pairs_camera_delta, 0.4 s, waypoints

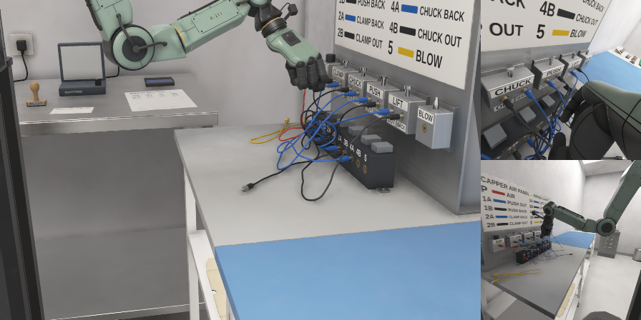R 172 -172 1460, 21 86 47, 57 29 -77, 10, tips 22 36 129, 23 78 131, 8 52 89, -14 48 80. Base. Camera 477, -1 -95 -32

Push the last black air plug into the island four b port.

position x=-26 y=+31 z=-38 rotation rx=-1.9 ry=-25.8 rz=-8.4 grip=-1 thumb thumb_x=-1 thumb_y=+1 thumb_z=+0 index index_x=+0 index_y=+1 index_z=+0 middle middle_x=+0 middle_y=+0 middle_z=+0 ring ring_x=+0 ring_y=+1 ring_z=-1 | base forward=+0 left=+0 turn_left=+0.0
